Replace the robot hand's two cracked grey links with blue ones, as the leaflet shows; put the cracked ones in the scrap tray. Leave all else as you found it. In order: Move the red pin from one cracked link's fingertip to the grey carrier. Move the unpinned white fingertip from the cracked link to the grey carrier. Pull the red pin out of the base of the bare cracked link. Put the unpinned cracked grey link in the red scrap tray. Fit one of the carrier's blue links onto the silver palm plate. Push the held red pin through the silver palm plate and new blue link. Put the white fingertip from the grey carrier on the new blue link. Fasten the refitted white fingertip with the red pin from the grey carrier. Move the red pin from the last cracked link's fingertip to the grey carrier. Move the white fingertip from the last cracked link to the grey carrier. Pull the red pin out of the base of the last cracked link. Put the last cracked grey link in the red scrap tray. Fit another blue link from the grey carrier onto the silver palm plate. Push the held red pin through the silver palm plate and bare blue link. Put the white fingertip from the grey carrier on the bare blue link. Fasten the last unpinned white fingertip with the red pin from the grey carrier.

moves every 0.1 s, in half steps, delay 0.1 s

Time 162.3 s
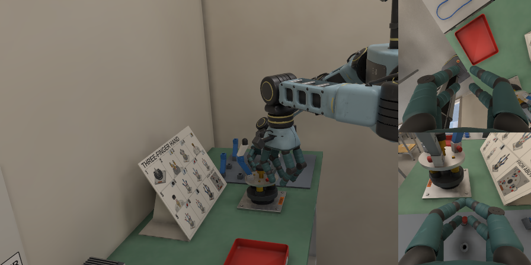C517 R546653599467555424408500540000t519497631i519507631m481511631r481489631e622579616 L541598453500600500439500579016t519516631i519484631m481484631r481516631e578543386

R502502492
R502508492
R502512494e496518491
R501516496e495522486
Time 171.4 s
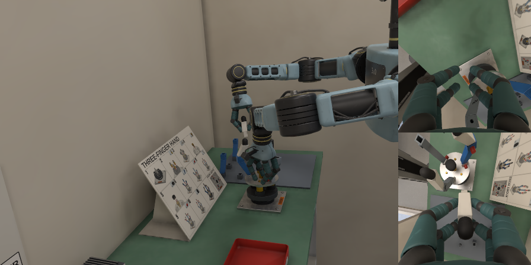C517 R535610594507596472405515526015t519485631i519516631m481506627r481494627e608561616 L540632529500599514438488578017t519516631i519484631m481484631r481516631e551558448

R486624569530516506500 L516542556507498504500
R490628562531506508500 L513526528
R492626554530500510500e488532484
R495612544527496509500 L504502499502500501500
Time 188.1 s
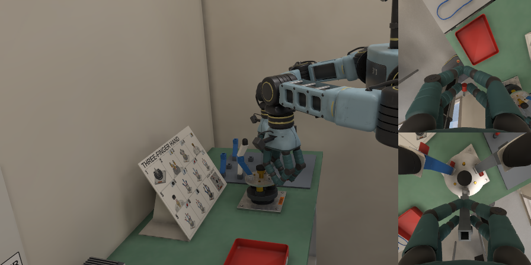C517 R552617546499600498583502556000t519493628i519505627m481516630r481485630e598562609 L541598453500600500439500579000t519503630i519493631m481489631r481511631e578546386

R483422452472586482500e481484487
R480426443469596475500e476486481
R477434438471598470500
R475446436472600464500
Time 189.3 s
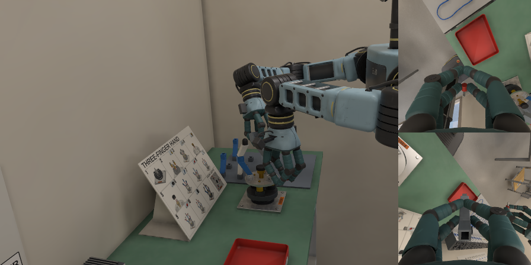C517 R539595513509584447533447422000t519493628i519505627m481516630r481485630e586562597 L541598453500600500439500579000t519503630i519493631m481489631r481511631e578546386

R468538425482598444500e485522469
R468550424482598444500
R466562423482598444500
R467574421480598443500
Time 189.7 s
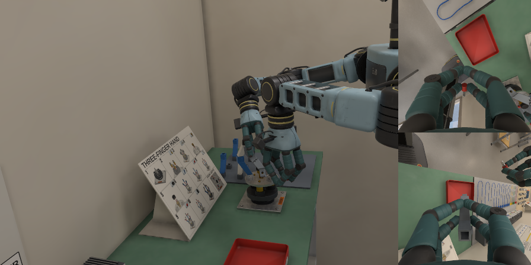C517 R533601499502576435465440428000t519493628i519505627m481515630r481485630e584566591 L541598453500600500439500579000t519503630i519493631m481489631r481511631e578546386

R467586421480596443500
R467600421478596443500
R468610424475594444500
R469616430477590446500e499552432
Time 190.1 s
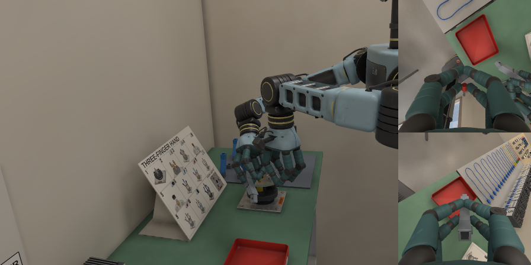C517 R527613487491571430419454464000t519493628i519505627m481515630r481485630e582574582 L541598453500600500439500579000t519503630i519493631m481489631r481511631e578546386

R472610439478582451500e502546430
R479594453482568456500
R488574468486554465500
R496554484491534477500
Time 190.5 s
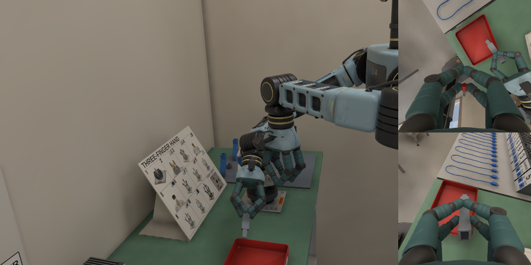C517 R520632474477567429403484517000t519493628i519505627m481515630r481485630e582582570 L541598453500600500439500579000t519503630i519493631m481489631r481511631e578546386

R502538494495520486500
hold
hold
hold
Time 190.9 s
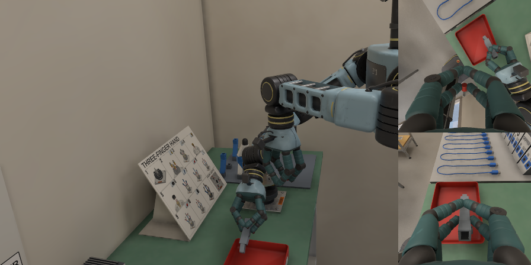C517 R519642471473567431407500537000t519493628i519505627m481515630r481485630e583586565 L541598453500600500439500579000t519503630i519493631m481489631r481511631e578546386

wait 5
R503498503
hold
hold
R504520501
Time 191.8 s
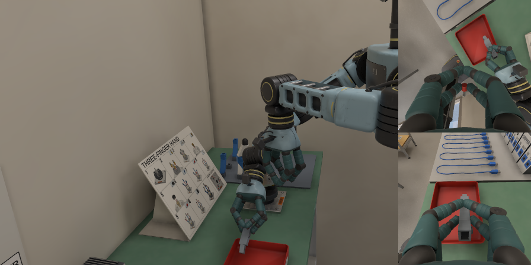C517 R519642471473567431407500537000t519493628i519505627m481515630r481485630e583586565 L541598453500600500439500579000t519503630i519493631m481489631r481511631e578546386

R504542499
R505560497498498499500
R505562497
R505558497
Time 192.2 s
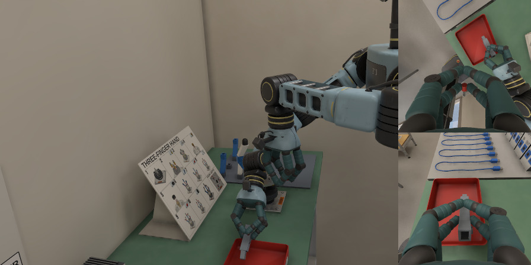C517 R519647471473567431407500537000t519493628i519505627m481515630r481485630e584589562 L541598453500600500439500579000t519503630i519493631m481489631r481511631e578546386

R504546499499500502500
R504530501
hold
hold
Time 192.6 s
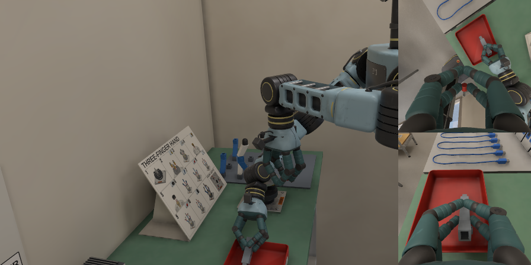C517 R519657470473566430407500536000t519493628i519505627m481515630r481485630e587593556 L541598453500600500439500579000t519503630i519493631m481489631r481511631e578546386

hold
hold
Rt500502499i500495497m500484493r500516493
Rt500495501i500504501m500493497r500507497
Rt500488503i500514504m500503500r500497500
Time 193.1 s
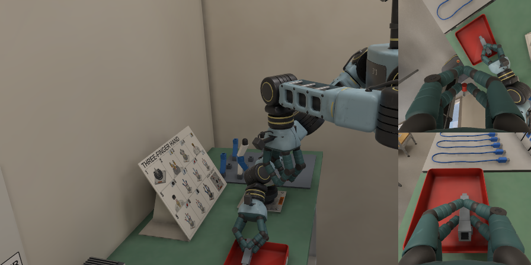C517 R519658470473566430407500536000t519492628i519505627m481516630r481485630e587593556 L541598453500600500439500579000t519503630i519493631m481489631r481511631e578546386

R503498503t500486503i500517504m500507501r500493501
Rm500507501r500493501
Ri500508501
Rm500502500r500498500
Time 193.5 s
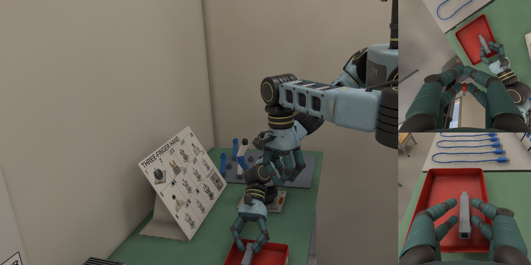C517 R519658470473566430407500536025t519478631i519520631m481522631r481479631e587593556 L541598453500600500439500579000t519503630i519493631m481489631r481511631e578546386

hold
hold
R504496501
R505486505
R507468514
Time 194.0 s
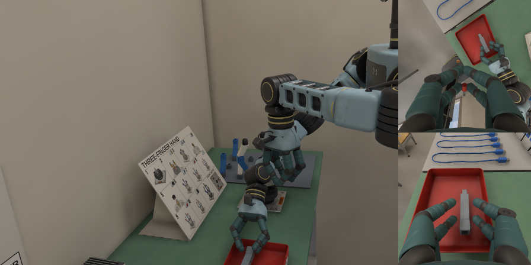C517 R519657470473566430407500536028t519478631i519522631m481523631r481478631e587593556 L541598453500600500439500579000t519503630i519493631m481489631r481511631e578546386

R509452523e485476550
R512442526
R513446530502500499500
R512456534505500497500
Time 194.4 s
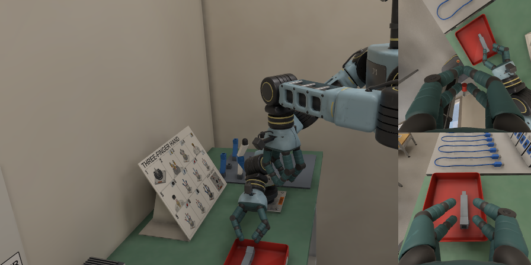C517 R520651473473567431407500536028t519478631i519522631m481523631r481478631e585590564 L541598453500600500439500579000t519503630i519493631m481489631r481511631e578546386

R510468540510502494500
R508474550517504492500
R506478566526504486500
R504480588534506480500
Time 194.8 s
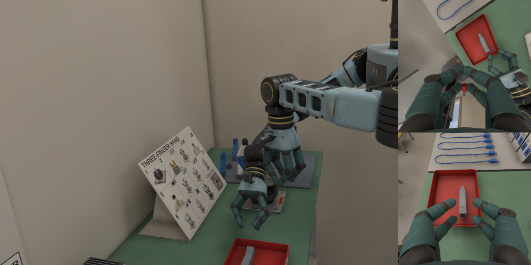C517 R521645480473571435407500538028t519478631i519522631m481523631r481478631e584585572 L541598453500600500439500579000t519503630i519493631m481489631r481511631e578546386

R503482606539506477500
R503484615537506479500e490452537
R503486606529504483500e495460536
R502488587522504487500
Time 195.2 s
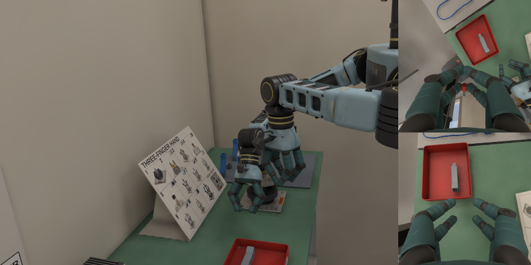C517 R522642499481587454409502542029t519478631i519522631m481523631r481477631e582577579 L541598453500600500439500579000t519503630i519493631m481489631r481511631e578546386

R503492561
R502496533
R503498513
hold
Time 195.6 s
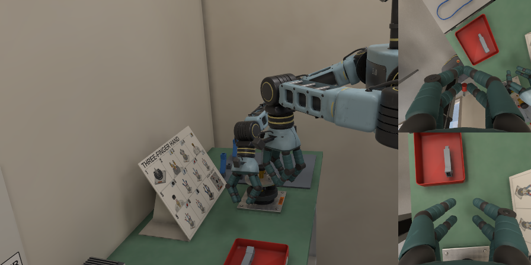C517 R522641509484591461410503543029t519478631i519522631m481523631r481477631e583573584 L541598453500600500439500579000t519503630i519493631m481489631r481511631e578546386

hold
B500499501
B500491511
B499476528
B499463543
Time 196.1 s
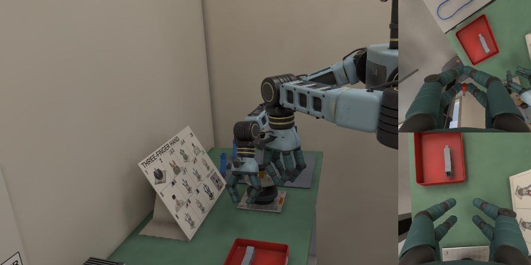C517 R522641509485591461409503542029t519478631i519522631m481523631r481477631e582573585 L542599452500600500438500578000t519503630i519493631m481489631r481511631e580546386

B499458549
B499461545
B499472531
B500488513
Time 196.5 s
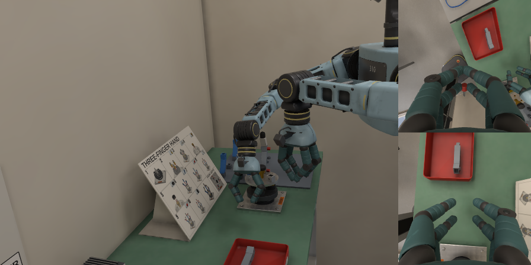C517 R525641510490590459405503530029t519478631i519522631m481523631r481477631e574573592 L553598457500600499428500569000t519503630i519493631m481489631r481511631e598546395

hold
hold
hold
hold
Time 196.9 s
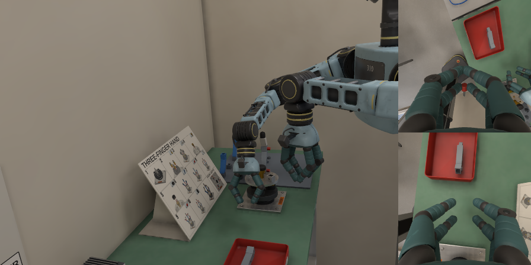C517 R524641508492591459404503527029t519478631i519522631m481523631r481477631e572573593 L553599456500600500426500568000t519503630i519493631m481489631r481511631e602546396

hold
hold
hold
hold
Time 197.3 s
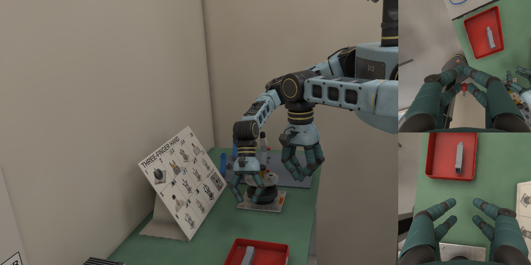C517 R525641509491591459404503527029t519478631i519522631m481523631r481477631e572573593 L554598457500600500426500568000t519503630i519493631m481489631r481511631e601546397

hold
hold
hold
hold
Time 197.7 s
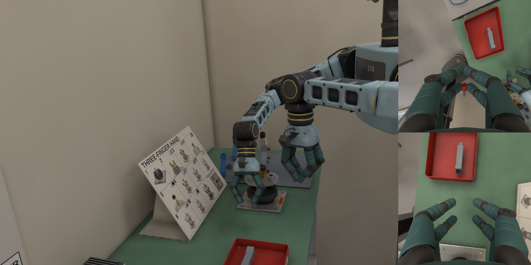C517 R525641508492591459404503527029t519478631i519522631m481523631r481477631e572573593 L553599456500600500426500568000t519503630i519493631m481489631r481511631e601546396

hold
hold
R499496502
R487480511
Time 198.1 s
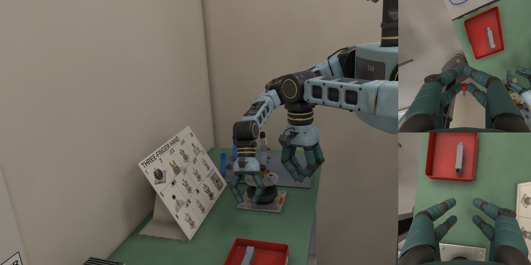C517 R525641509491591459404503527029t519478631i519522631m481523631r481477631e572573593 L553598456500600500426500568000t519503630i519493631m481489631r481511631e601546396

R472460528498502499500
R457438553501504498500
R449422578502504499500
R450414598507504498500
